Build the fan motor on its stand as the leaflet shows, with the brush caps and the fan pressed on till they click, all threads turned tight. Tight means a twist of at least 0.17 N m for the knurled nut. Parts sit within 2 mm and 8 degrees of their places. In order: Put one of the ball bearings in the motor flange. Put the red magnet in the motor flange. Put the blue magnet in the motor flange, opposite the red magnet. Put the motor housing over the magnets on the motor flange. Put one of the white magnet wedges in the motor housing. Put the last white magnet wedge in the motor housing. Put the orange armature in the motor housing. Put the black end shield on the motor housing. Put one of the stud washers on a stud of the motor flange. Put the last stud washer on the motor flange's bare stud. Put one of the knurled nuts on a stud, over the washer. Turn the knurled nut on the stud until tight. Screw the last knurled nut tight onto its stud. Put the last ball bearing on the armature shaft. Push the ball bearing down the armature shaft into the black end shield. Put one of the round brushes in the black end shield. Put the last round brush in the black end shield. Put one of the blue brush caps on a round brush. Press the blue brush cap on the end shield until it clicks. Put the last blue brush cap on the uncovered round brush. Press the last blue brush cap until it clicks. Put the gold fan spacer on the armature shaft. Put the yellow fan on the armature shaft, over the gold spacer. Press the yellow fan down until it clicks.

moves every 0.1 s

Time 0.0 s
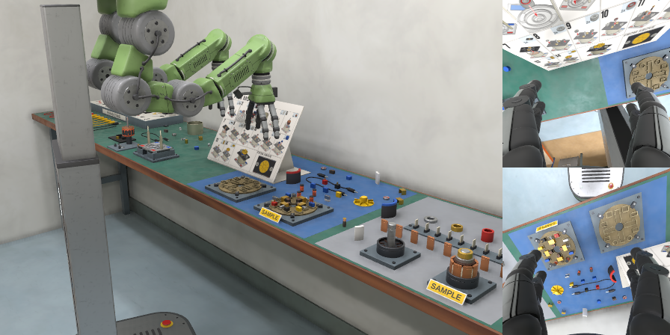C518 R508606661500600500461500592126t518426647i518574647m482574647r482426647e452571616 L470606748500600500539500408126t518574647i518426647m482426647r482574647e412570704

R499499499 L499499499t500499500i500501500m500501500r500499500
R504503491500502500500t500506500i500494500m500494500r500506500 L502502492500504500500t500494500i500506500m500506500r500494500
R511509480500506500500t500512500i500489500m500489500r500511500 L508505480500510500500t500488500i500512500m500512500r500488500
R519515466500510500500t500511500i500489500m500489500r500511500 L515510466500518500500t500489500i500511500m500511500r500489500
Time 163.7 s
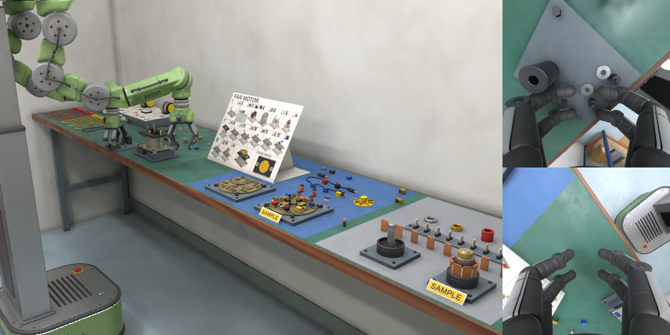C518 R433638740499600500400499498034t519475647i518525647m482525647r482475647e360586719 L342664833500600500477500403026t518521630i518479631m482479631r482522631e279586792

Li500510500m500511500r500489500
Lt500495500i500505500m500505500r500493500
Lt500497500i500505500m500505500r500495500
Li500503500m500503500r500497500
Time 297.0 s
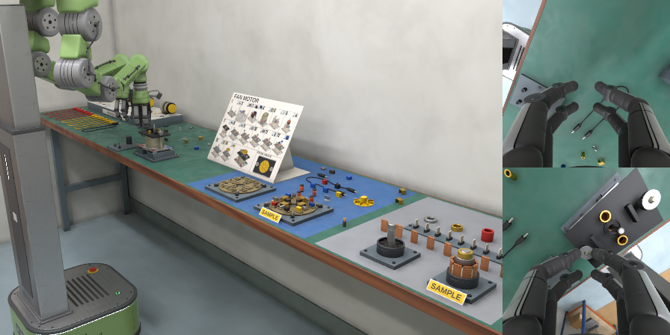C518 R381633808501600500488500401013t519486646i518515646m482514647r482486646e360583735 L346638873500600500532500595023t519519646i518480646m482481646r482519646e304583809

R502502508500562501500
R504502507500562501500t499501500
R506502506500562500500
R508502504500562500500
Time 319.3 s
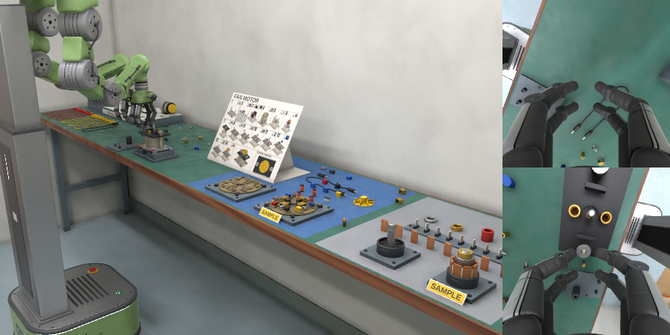C518 R381633810500600499438499422026t519479647i518521647m482521647r482479647e361587738 L346638874500600500532500595023t519519646i518480646m482481646r482519646e304583809

R499500498500480500500
hold
hold
Re499486496
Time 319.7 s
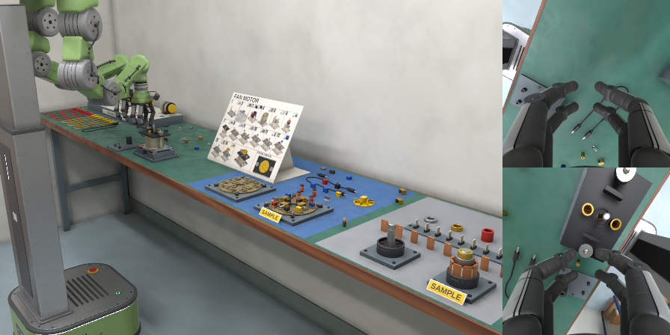C518 R381633810500600499459499409026t519479647i518521647m482521647r482479647e361587737 L346638874500600500532500595023t519519646i518480646m482481646r482519646e304583809

Re499486496
Re500491498
hold
hold
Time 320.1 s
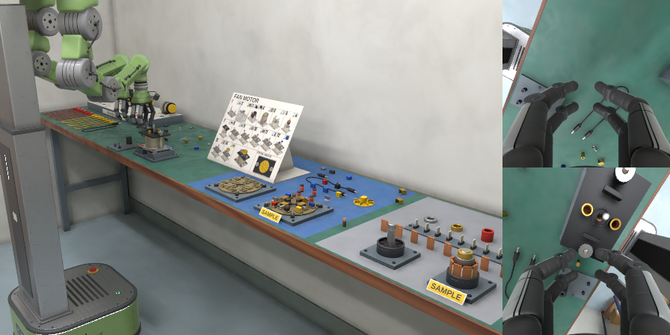C518 R381633810500600499459499409026t519479647i518521647m482521647r482479647e361583737 L346638873500600500532500595023t519519646i518480646m482481646r482519646e304582809

R500502499
R501504499
R500506498
R500505498
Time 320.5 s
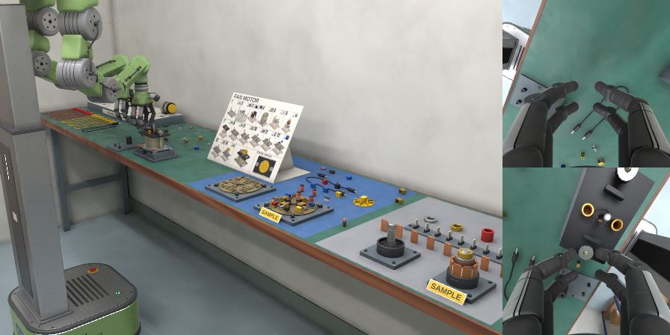C518 R381635810500600499458499409026t519479647i518521647m482521647r482479647e361584737 L346638874500600500532500595023t519519646i518480646m482481646r482519646e304582809

hold
R500500499
Rt500503500i500497500m500497500r500503500
Rt500505500i500495500m500495500r500505500
Rt500505500i500495500m500495500
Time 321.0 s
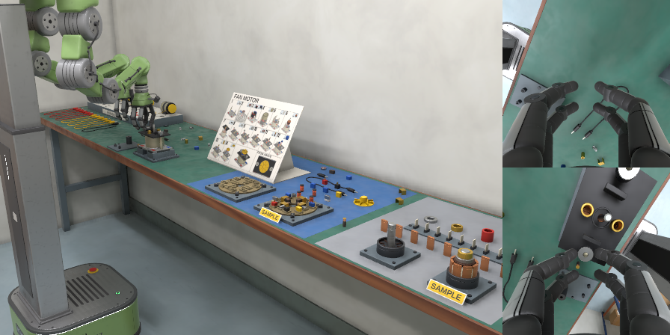C518 R381635809500600499458499409021t519481647i518519647m482519647r482481647e361584736 L346638874500600500532500595023t519519646i518480646m482481646r482519646e304582809

Rt500505500i500495500m500495500r500505500
Rt500500499i500499500m500495500r500505500
Rt500499499m500495500r500505500
Rt500502499i500497499m500499500r500501500
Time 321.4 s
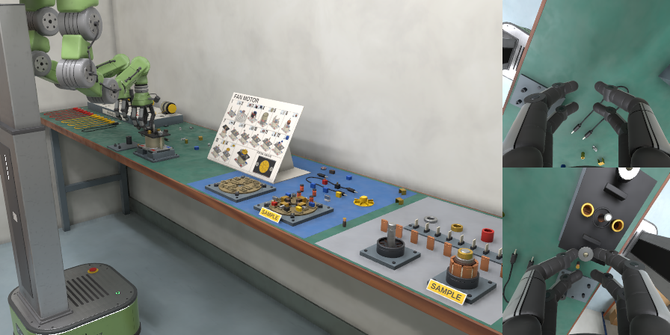C518 R381635809500600499458499409020t519482647i518517647m482513647r482487647e361584736 L346638874500600500532500595023t519519646i518480646m482481646r482519646e304582809

Rt500514495i500482492m500485493r500515493
Rt500525489i500467483m500471483r500529483
Rt500531483i500459473m500465475r500535475
Ri500459474m500470479r500530479
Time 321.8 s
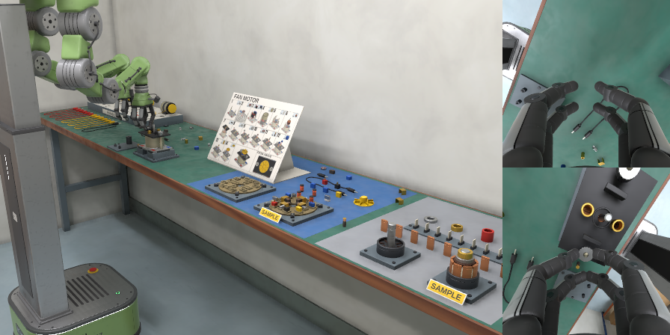C518 R381636810500600499458499409015t519485646i518515646m482505642r482495642e361584736 L346638874500600500532500595023t519519646i518480646m482481646r482519646e304582809

hold
hold
R500499499501505500500
R500499500501510500500
R501499501500516500500
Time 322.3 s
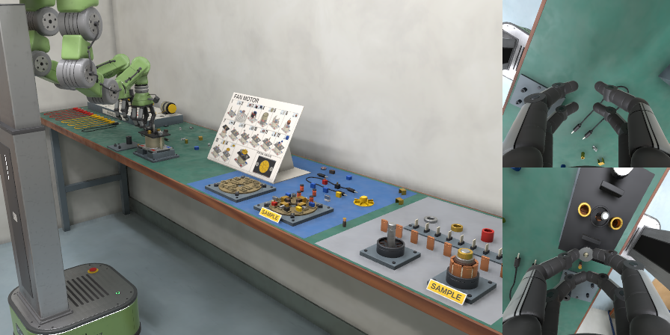C518 R381636810500600500452500412014t519485646i518515646m482505642r482495642e361585736 L346638874500600500532500595023t519519646i518480646m482481646r482519646e304582809

R501499501500519500500
R501499501500518500500
R501499500500513500500
R500499499500507500500
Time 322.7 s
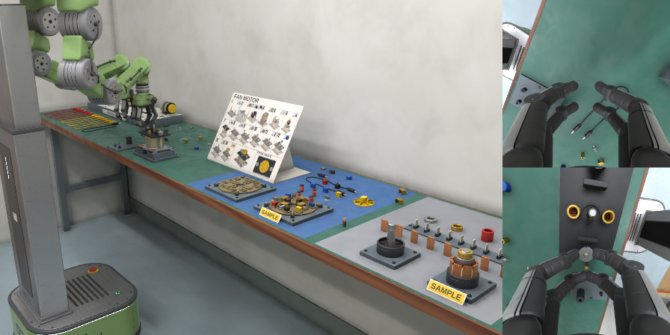C518 R382636811500600499432499427014t518485646i518515646m482505642r482495642e361586738 L346638874500600500532500595023t519519646i518480646m482481646r482519646e304582809

R500499499
hold
hold
R500499499500505499500
R500499500500511499500
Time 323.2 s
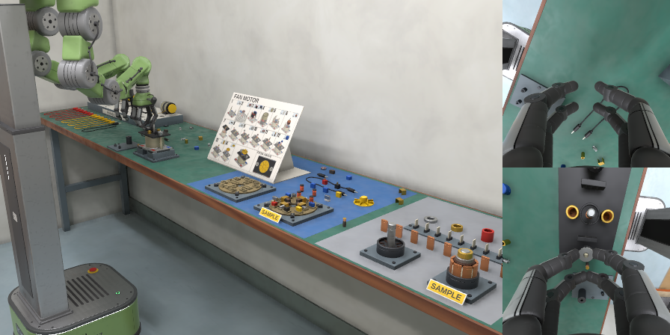C518 R382636811500600499430499429014t518485646i518515646m482505642r482495642e361586738 L346638874500600500532500595023t519519646i518480646m482481646r482519646e304582809

R501499501500516500500
R502499501500519500500
R502499500500518500500
R501499500500514500500
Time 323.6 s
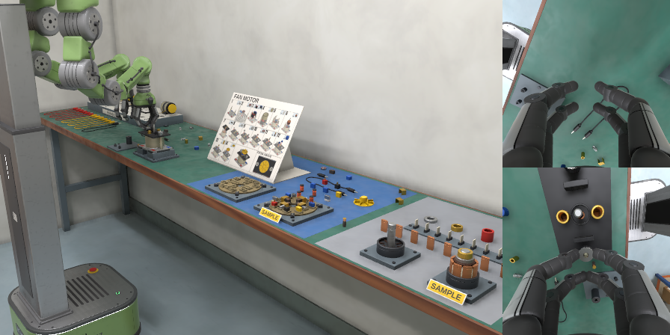C518 R383636811500600499415499448014t518485646i518515646m482505642r482495642e362587739 L346638873500600500532500595023t519519646i518480646m482481646r482519646e304582809

R500499500500508500500
hold
hold
R500499499500504500500
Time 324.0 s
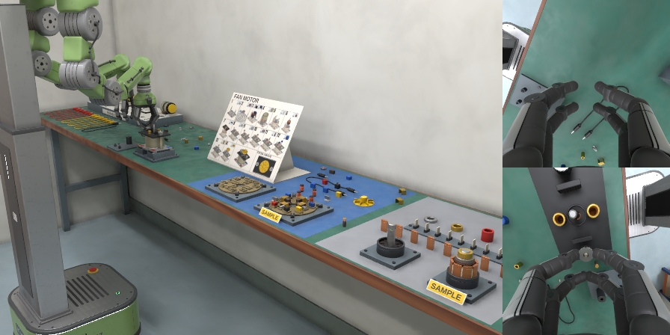C518 R383636812500600499411499454014t518485646i518515646m482505642r482495642e362587739 L346638873500600500532500595023t519519646i518480646m482481646r482519646e304582809

R501499499500509500500
R502499500500515500500
R502499500500519500500
R502499499500517500500
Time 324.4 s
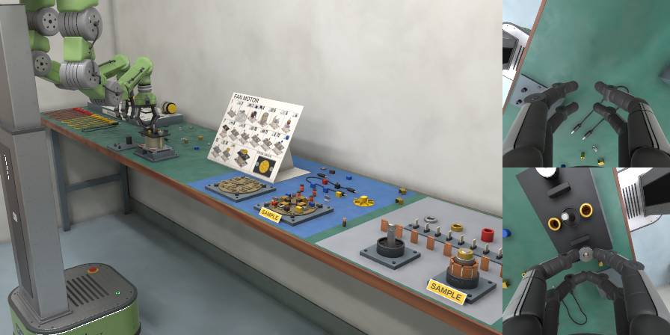C518 R384636812499600499404499471014t518485646i518515646m482505642r482495642e363588740 L346638874500600500532500595023t519519646i518480646m482481646r482519646e304582809

R502499499500513500500
R501499499500507500500
hold
hold
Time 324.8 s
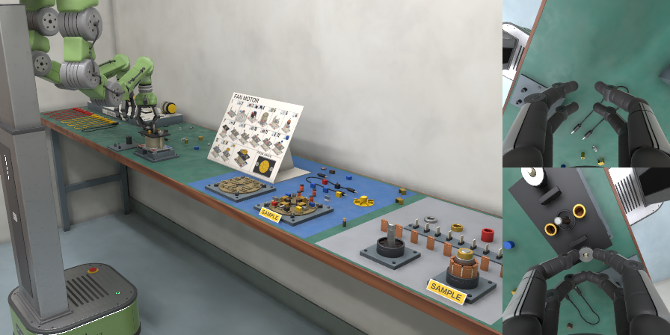C518 R385636812499600499402499482015t518485646i518516646m482505643r482495643e363588740 L346638874500600500532500595023t519519646i518480646m482481646r482519646e304582809

Rt501516494i499477490m500484492r500516492
Rt500501500i500499500m500499500r500501500
Rt500499500i500501500m500501500r500499500
R499499499t500499499m500501499r500499499
Rt500498499i500501499m500501499r500499499
Rt500498500i500502500m500502500r500498500
Rt500498500i500503500m500502500r500498500
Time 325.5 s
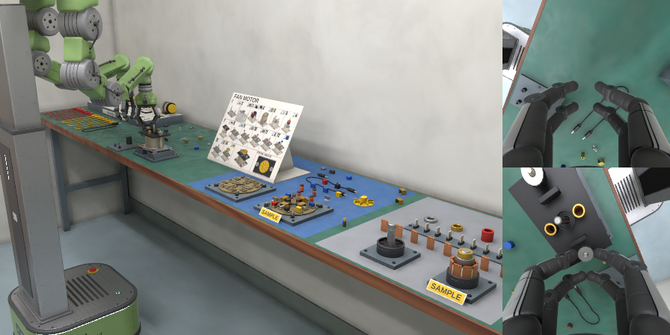C518 R385635812499600499402499482022t518481646i518519646m482508643r482492643e363588740 L346638874500600500532500595023t519519646i518480646m482481646r482519646e304582809

Ri500502500
Rm500508502r500493502
Rt501500500m500509503r500491503
Rm500509503r500491503
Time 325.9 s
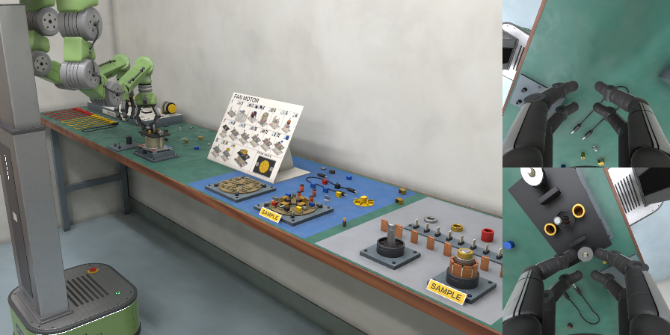C518 R385635812499600499402499483024t518480646i518520646m482516645r482485645e363588740 L346638874500600500532500595023t519519646i518480646m482481646r482519646e304582809

Rr500494502
Rm500503501
hold
Rr500499500
R499499498501495500500t500499500i500501500m500502500r500498500
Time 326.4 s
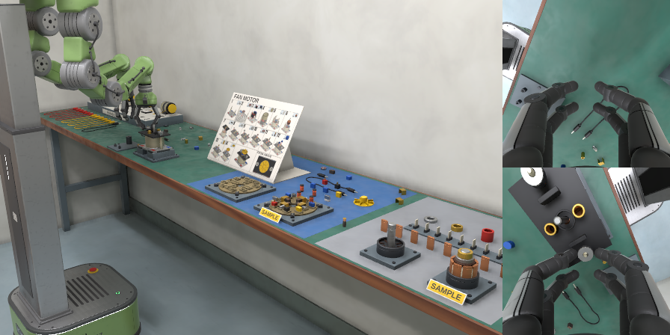C518 R385635812499600499402499482025t519480646i518520646m482519646r482480646e363588740 L346638874500600500532500595023t519519646i518480646m482481646r482519646e304582809

R498499498501484500500
R496499497500469500500
R494500496500455499500
R493500495500454499500
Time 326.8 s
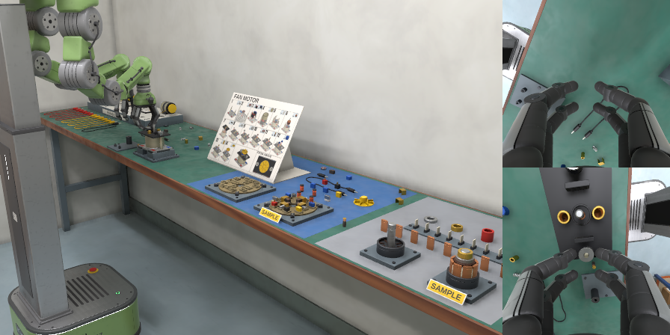C518 R383635811500600499417499444026t519479646i518521646m482521646r482479646e362587739 L346638874500600500532500595023t519519646i518480646m482481646r482519646e304582809

R494499495500462500500
R497499496500475500500t500504500i500495500m500495500r500505500
R499500497500488500500
Rt500504500i500495500m500495500r500505500
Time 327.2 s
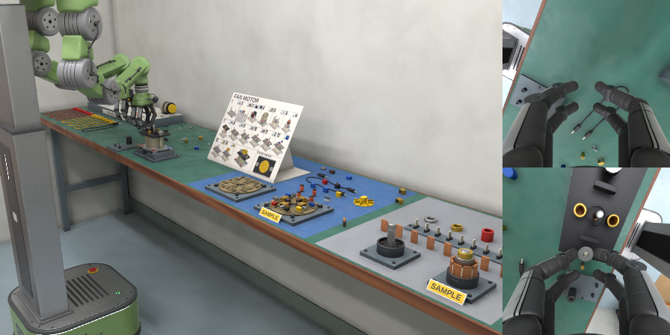C518 R382635810501600499445500416020t519482646i518518647m482517647r482483647e361586737 L346638873500600500532500595023t519519646i518480646m482481646r482519646e304582809

Rt500499500i500495500m500495500r500505500
Ri500500499m500495500r500505500
Rm500495500r500505500
Rt500505498i500491497m500493497r500507497
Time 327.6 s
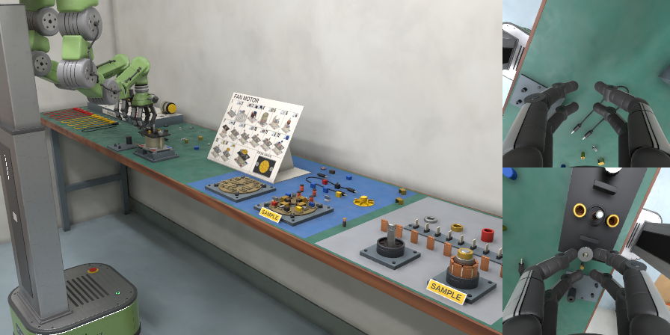C518 R382636810501600499445499417021t519481646i518517646m482512646r482488646e361586737 L346638873500600500532500595023t519519646i518480646m482481646r482519646e304582809

Rt500517494i500475490m500479489r500521489
Rt500526488i500462479m500468479r500532479
Rt500528485i500460474m500469478r500531478
Rt500528485i500459474
hold
Rm500470480r500530480
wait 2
R500499500500506500500
